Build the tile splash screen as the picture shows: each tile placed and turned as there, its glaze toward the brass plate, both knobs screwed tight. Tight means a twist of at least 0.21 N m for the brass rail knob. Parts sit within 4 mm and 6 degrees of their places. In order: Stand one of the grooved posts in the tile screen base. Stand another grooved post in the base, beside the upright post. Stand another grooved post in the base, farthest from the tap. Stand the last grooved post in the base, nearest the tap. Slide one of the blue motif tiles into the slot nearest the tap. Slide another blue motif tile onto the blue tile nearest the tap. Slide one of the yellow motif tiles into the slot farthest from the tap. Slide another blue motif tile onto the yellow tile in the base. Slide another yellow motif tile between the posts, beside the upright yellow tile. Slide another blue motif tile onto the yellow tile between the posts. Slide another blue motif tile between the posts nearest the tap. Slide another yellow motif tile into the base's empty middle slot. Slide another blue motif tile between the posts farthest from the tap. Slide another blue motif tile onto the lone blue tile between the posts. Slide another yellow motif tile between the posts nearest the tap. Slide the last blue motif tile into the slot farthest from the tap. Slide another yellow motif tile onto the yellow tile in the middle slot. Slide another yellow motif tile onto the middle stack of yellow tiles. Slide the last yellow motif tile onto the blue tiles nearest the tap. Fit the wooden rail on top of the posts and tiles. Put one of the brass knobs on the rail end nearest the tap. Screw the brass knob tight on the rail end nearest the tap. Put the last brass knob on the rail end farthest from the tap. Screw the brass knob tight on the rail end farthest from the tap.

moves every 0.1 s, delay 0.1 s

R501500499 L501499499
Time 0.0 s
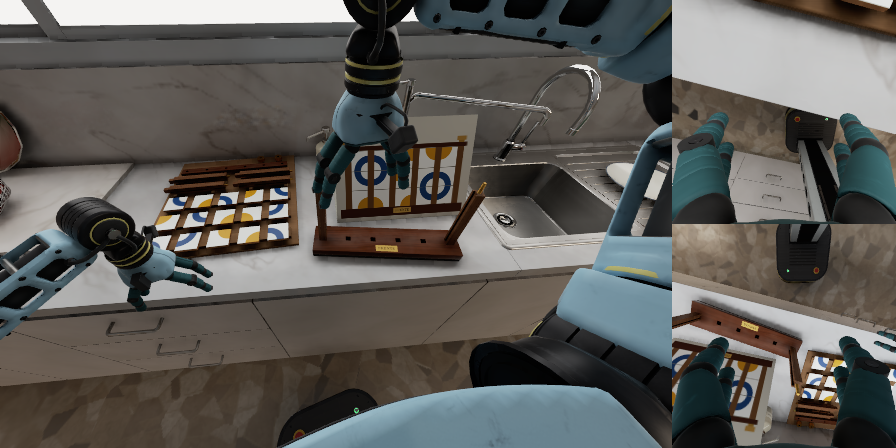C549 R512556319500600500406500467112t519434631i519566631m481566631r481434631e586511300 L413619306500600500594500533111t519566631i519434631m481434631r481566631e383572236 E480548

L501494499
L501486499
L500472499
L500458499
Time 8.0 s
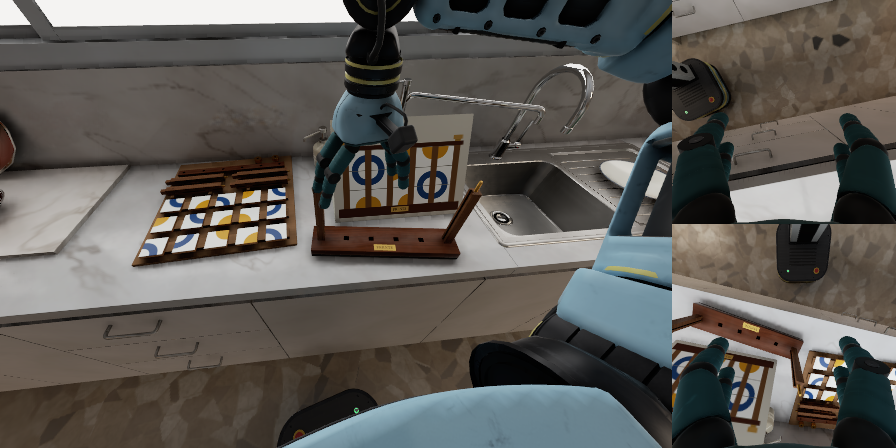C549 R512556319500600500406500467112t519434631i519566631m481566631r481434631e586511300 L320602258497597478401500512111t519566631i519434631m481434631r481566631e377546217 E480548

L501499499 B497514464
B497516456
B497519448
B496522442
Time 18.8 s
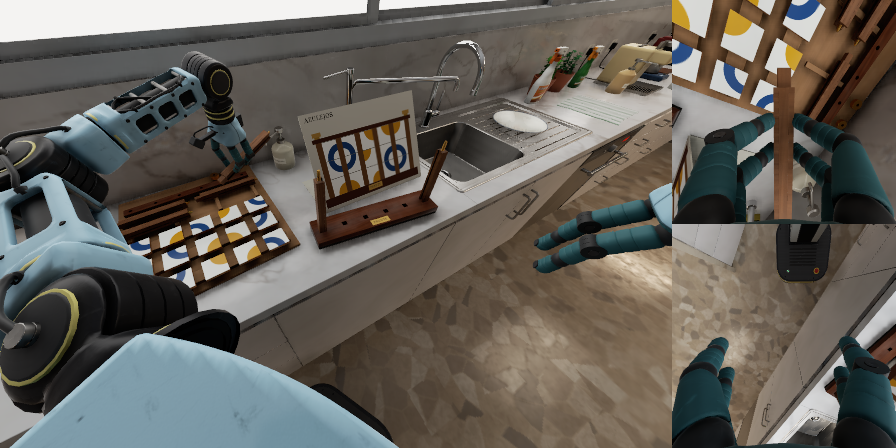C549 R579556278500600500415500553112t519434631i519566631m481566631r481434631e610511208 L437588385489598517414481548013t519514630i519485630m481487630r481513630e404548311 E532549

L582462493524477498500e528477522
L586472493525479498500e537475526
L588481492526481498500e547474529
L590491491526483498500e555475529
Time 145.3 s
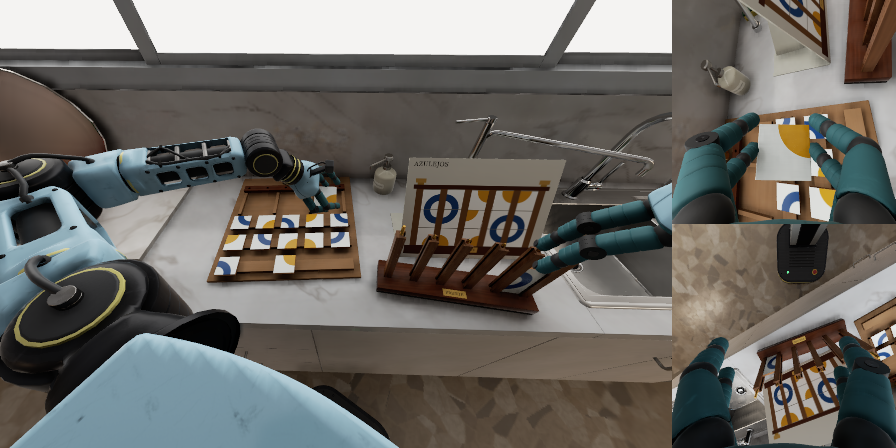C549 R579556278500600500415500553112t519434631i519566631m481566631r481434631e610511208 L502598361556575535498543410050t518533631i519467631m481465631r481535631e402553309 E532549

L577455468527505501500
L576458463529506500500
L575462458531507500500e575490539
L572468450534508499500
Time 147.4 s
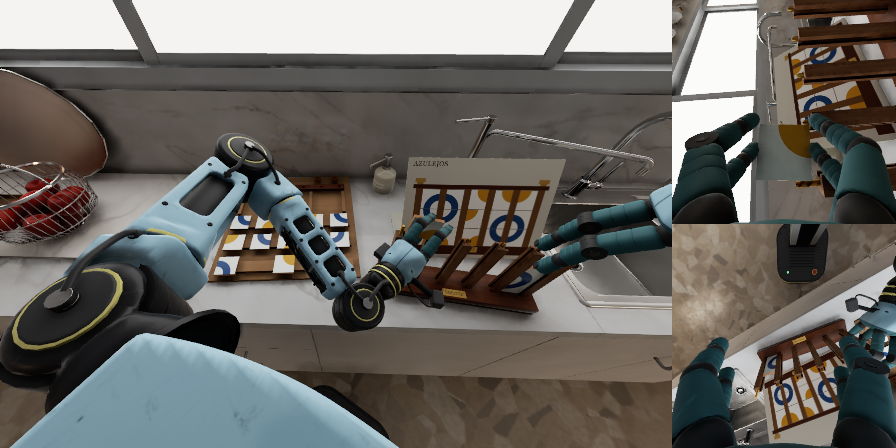C549 R579556278500600500415500553112t519434631i519566631m481566631r481434631e609511208 L550590320573505568491600502050t518533631i519467631m481466631r481535631e460559332 E532549

L498500499
hold
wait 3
L499500501
L499500503
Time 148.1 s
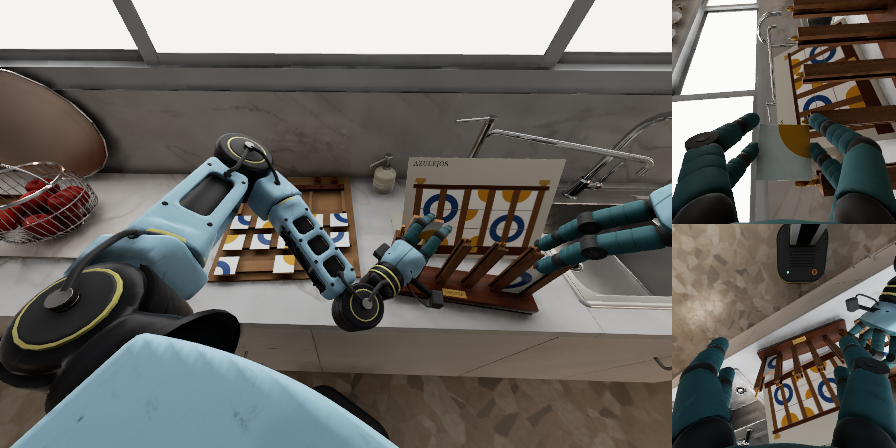C549 R579556278500600500415500553112t519434631i519566631m481566631r481434631e609511208 L550591320573505568491600502050t518533631i519467631m481466631r481535631e460559332 E532549

L499500505
L500500506
L500501505
L500502503
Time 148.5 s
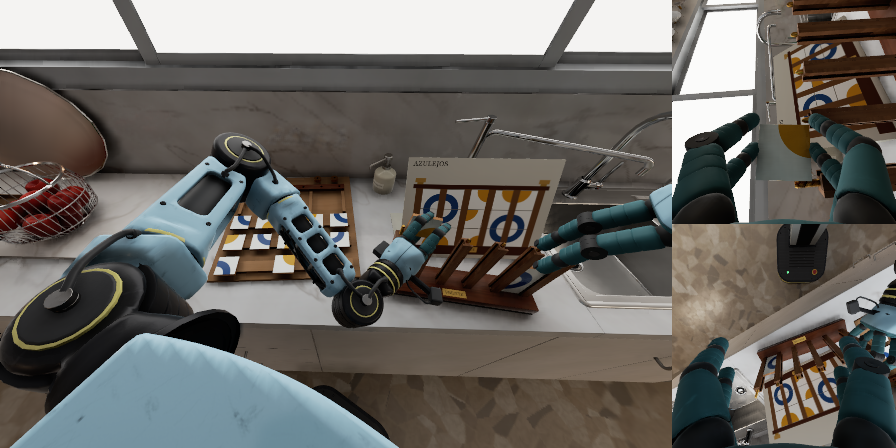C549 R579556278500600500415500553112t519434631i519566631m481566631r481434631e609511208 L550591322573505568491600502050t518533631i519467631m481466631r481535631e459558332 E532549

L499503501
L499504500
L500504499
L501505499
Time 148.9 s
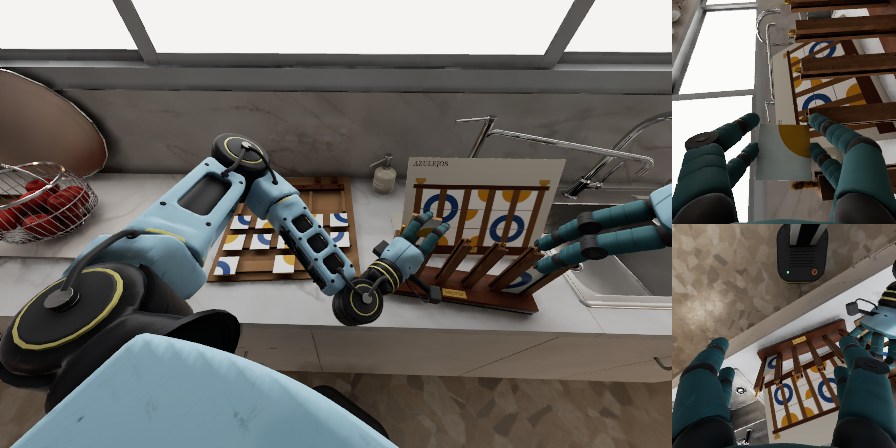C549 R579556278500600500415500553112t519434631i519566631m481566631r481434631e609511208 L550592323573505568491600502050t518533631i519467631m481466631r481535631e459559332 E532549

L501505498
L500506499500500499500e505501499
L499506499500499498500e504502500
L498506500500499496500
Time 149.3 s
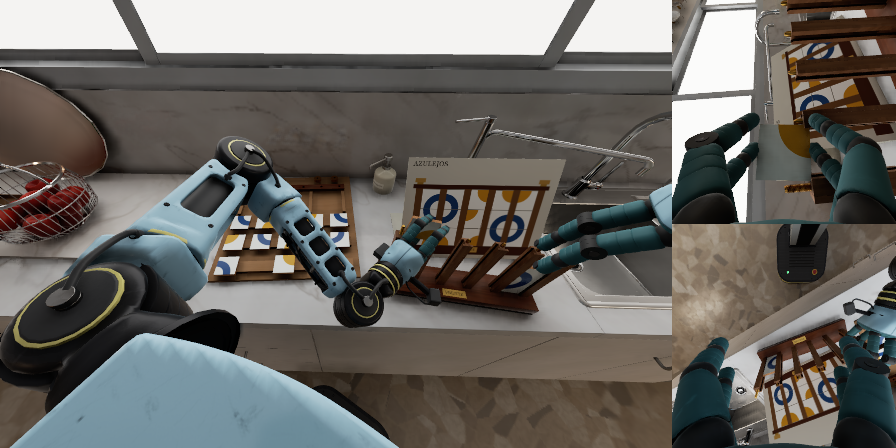C549 R579556278500600500415500553112t519434631i519566631m481566631r481434631e609511208 L551594322573505568491600502050t518533631i519467631m481466631r481535631e460560332 E532549

L497507500499500494500
L497507499499500494500
L497508499499500494500
L497508499499500495500
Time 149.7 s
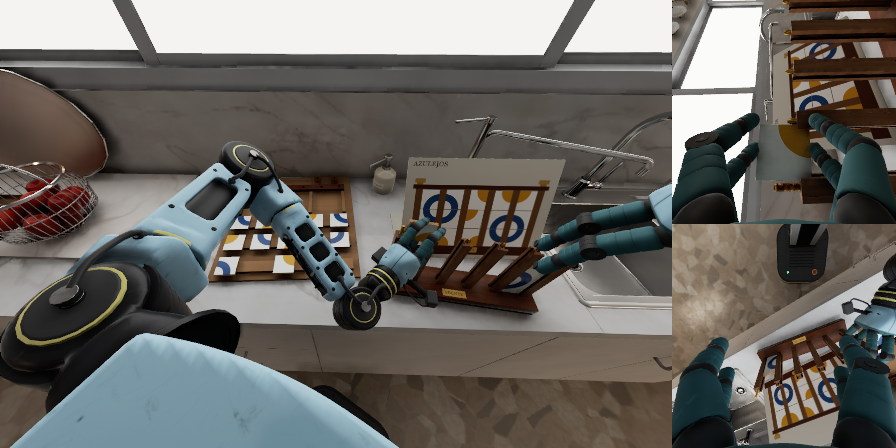C549 R579556278500600500415500553112t519434631i519566631m481566631r481434631e609511208 L550596323573502569497600501050t518533631i519467631m481466631r481535631e460562332 E532549

L498507499
L498505499500500497500
hold
hold
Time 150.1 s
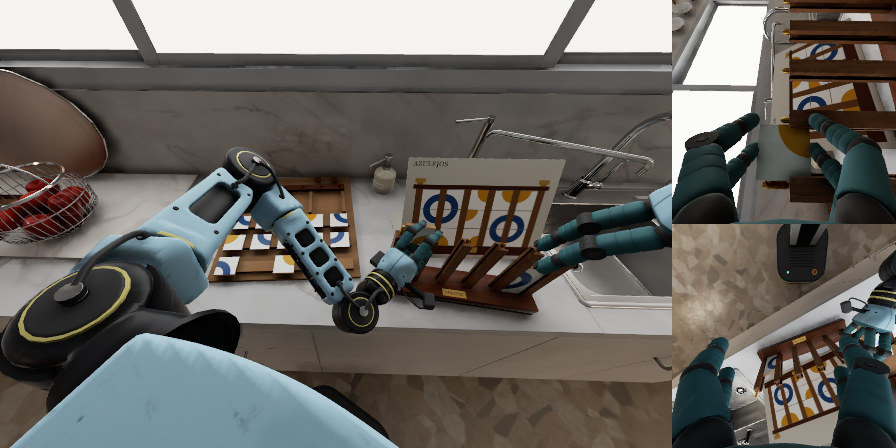C549 R579556278500600500415500553112t519434631i519566631m481566631r481434631e609511208 L550598323573499569501600500050t518533631i519467631m481466631r481535631e460565331 E532549

L499500499500500500500
hold
hold
L499502499t500510500i500490500m500532491r500468491
L499505499t500522500i500478500m500519499r500480499
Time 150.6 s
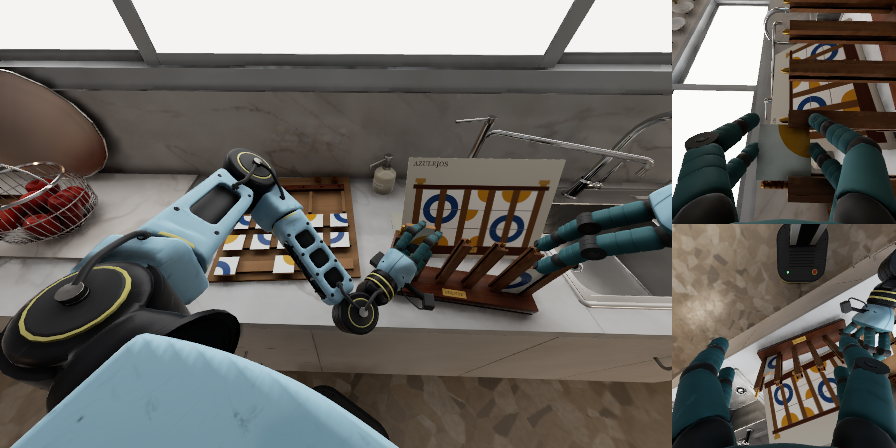C549 R579556278500600500415500553112t519434631i519566631m481566631r481434631e609511208 L550599323573499569501600501051t518534631i519467631m481466631r481535631e460565331 E532549

L499511499t500521500i500478500m500514501r500485501
L499516499m500510502r500489502
L499522500m500507501r500492501
L499526500m500503501r500496501e498521495
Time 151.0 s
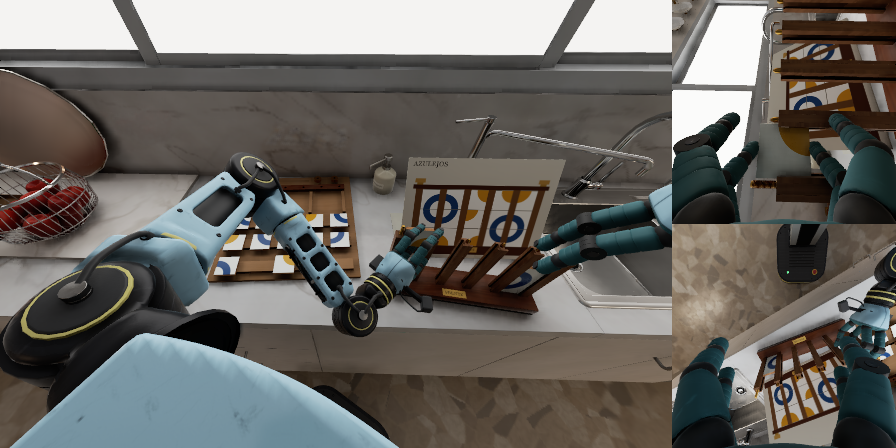C549 R579556278500600500415500553112t519434631i519566631m481566631r481434631e609511208 L550602322573499569501600501092t518555631i519446632m481465633r481536634e461567331 E532549

L499530500m500499501r500500501
L498533499m500495500r500504500
L499534499m500492499r500508499
L499534499m500488498r500512498
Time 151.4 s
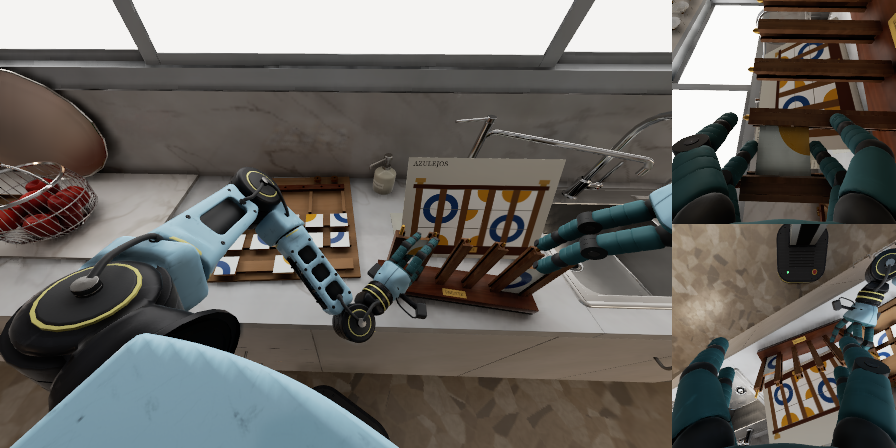C549 R579556278500600500415500553112t519434631i519566631m481566631r481434631e609511208 L550612323572498569501600501096t518556631i519444631m481461634r481538634e461573329 E532549

L499533499m500485497r500513498e498524490
L499531499m500487498r500512498
L498528499m500491498r500510498
L498524499r500508498
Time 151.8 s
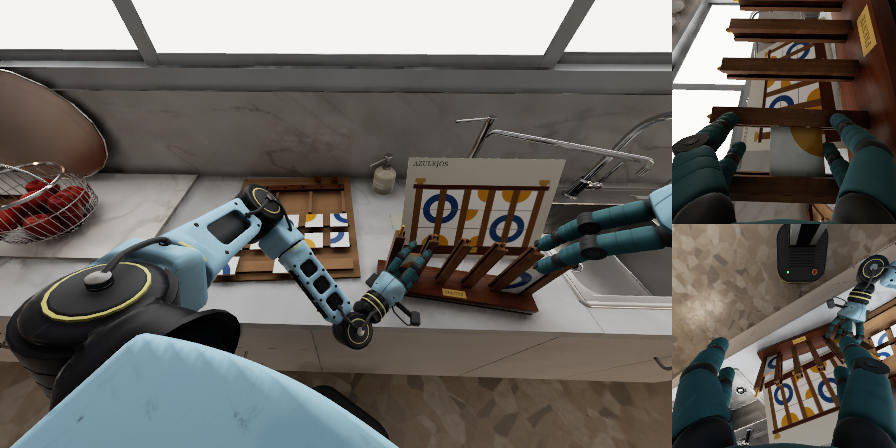C549 R579556278500600500415500553112t519434631i519566631m481566631r481434631e609511208 L550622323572498569502600501096t518556631i519444631m481446632r481554632e461581326 E532549

L498519499r500505498
L499513498
L499508496r500500499
L499503494r500499500
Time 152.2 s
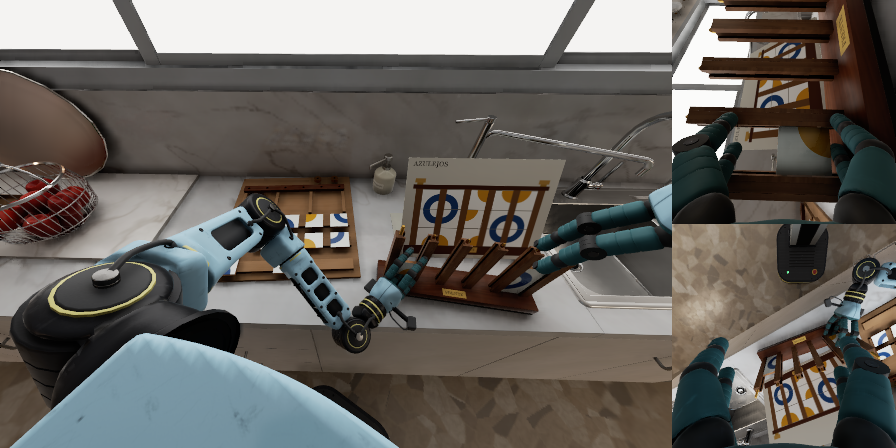C549 R579556278500600500415500553112t519434631i519566631m481566631r481434631e609511208 L550628322573498569502600501096t518556631i519444631m481443631r481560630e461585324 E532549

L498501492r500499500
L498501490
L497500489
L497500487
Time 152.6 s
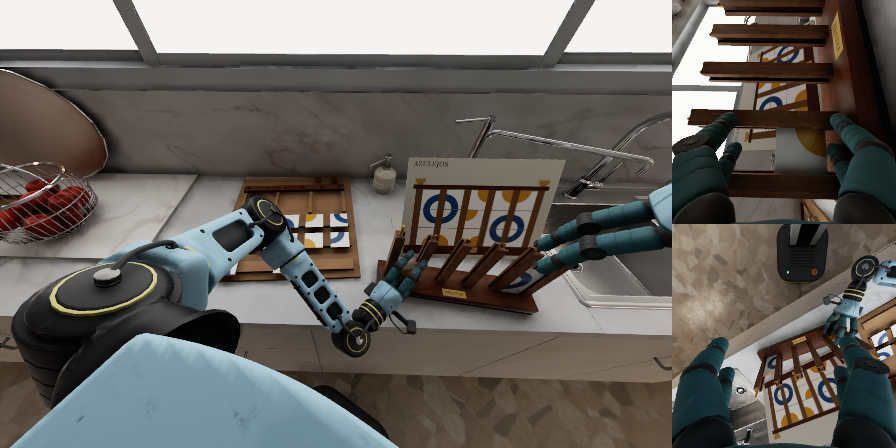C549 R579556278500600500415500553112t519434631i519566631m481566631r481434631e609511208 L550629320573499569501600501096t518556631i519444631m481443631r481557631e462586323 E532549

L496498483
L496497480r500501500e497511493
L497497483e495511494
Lr500500501
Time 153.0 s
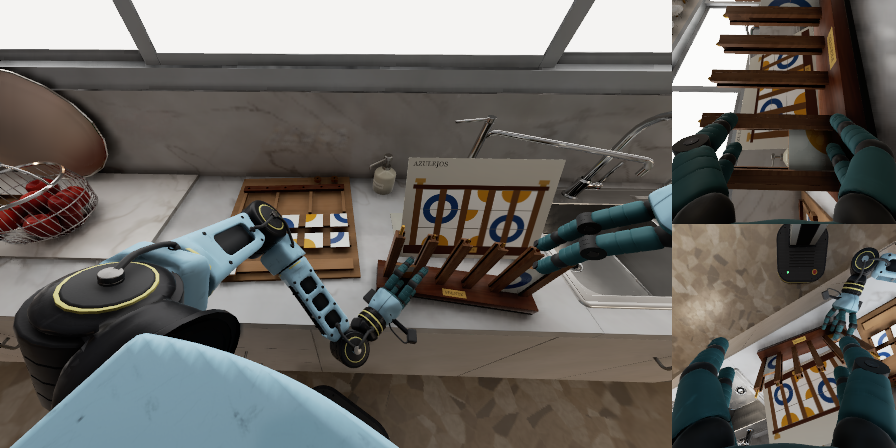C549 R579556278500600500415500553112t519434631i519566631m481566631r481434631e609511208 L549629315573499569501600500096t518556631i519444631m481443631r481557631e462588322 E532549

hold
L499499498
Lr500499500
hold
L497499498500501503500t500488500i500511500m500512500r500489500
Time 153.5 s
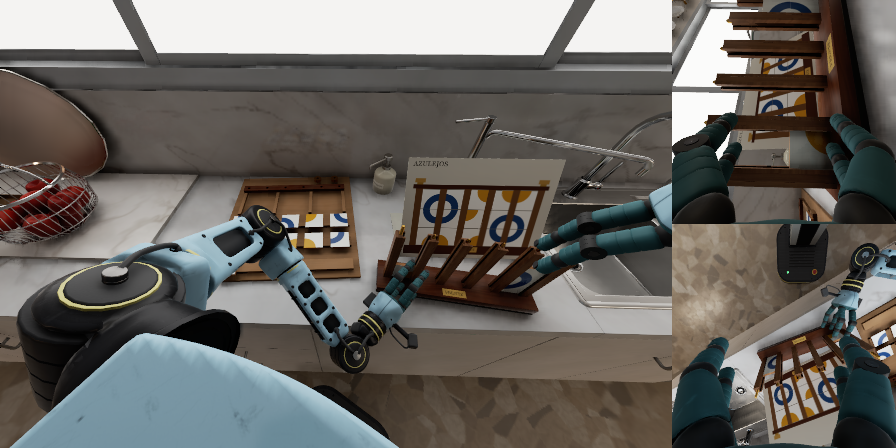C549 R579556278500600500415500553112t519434631i519566631m481566631r481434631e609511208 L549628314573499569501600500096t518556631i519444631m481443631r481557631e461590321 E532549

L494498497501504509500r500489500
L493498494502506518500t500488500i500511500m500512500r500489500
L496497491503507527500t500495500i500504500m500505500r500496500e495478513
L498497488503507534500t500497500i500504500m500505500r500496500e500473515
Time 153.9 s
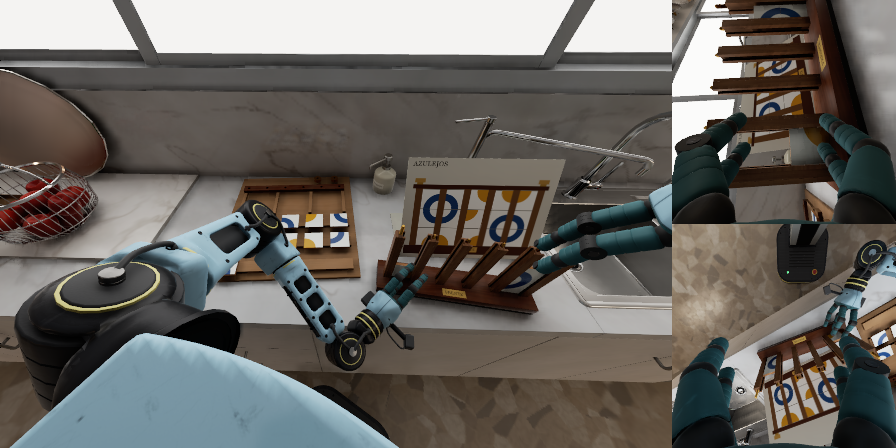C549 R579556278500600500415500553112t519434631i519566631m481566631r481434631e609511208 L547628313575506566490599502073t518543631i519454631m481455631r481546631e459588323 E532549

L498497487501508540500t500499500i500501500m500501500r500499500e504469515
L493497489499510544500t500493500i500510500m500511500r500490500e502463516
L486498492496512545500t500499500i500503500m500501500r500497500e497458516
L476498496493514544500t500494500i500510500m500510500r500490500e489453515
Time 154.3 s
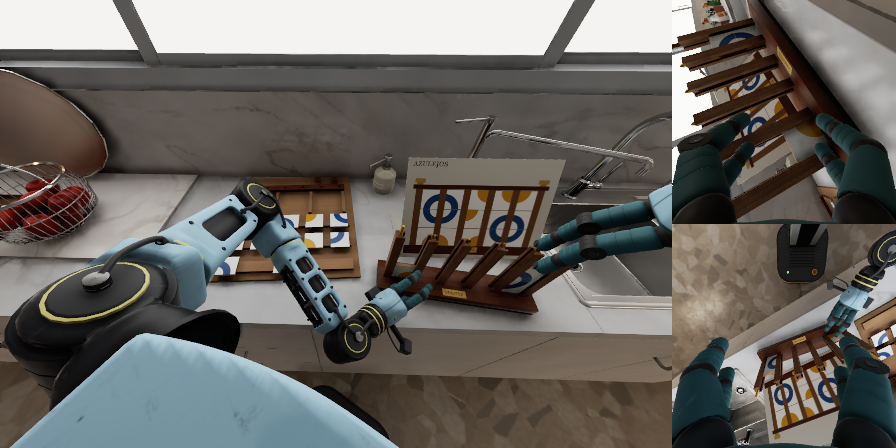C549 R579556278500600500415500553112t519434631i519566631m481566631r481434631e609511208 L546628309571537560450586506063t518539631i519459631m481461631r481541631e459579327 E532549

L467499500490515543500t500503500i500498500m500497500r500501500
L458499505487516542500
L450500509485518540500
L442500513483519538500
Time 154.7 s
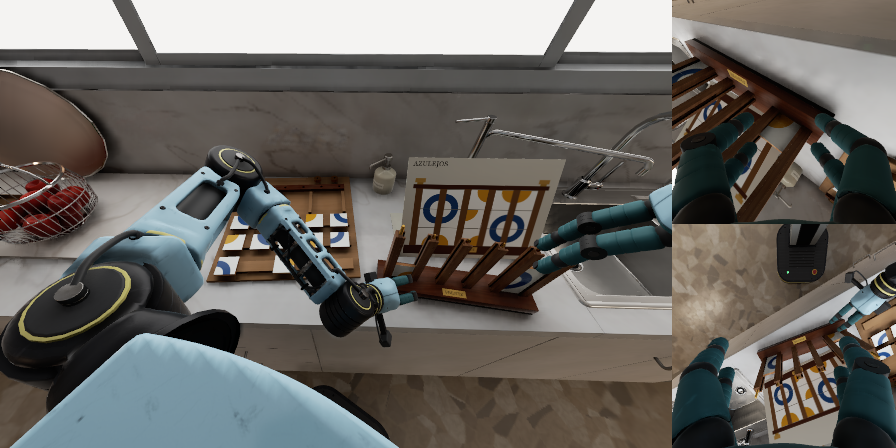C549 R579556278500600500415500553112t519434631i519566631m481566631r481434631e609511208 L535629309553572544417555511064t518541631i519460632m481460631r481540632e454564332 E532549

L435499516481521536500
L429498519480523534500
L423498521479525532500e438480479
L419498522478527530500e442492476
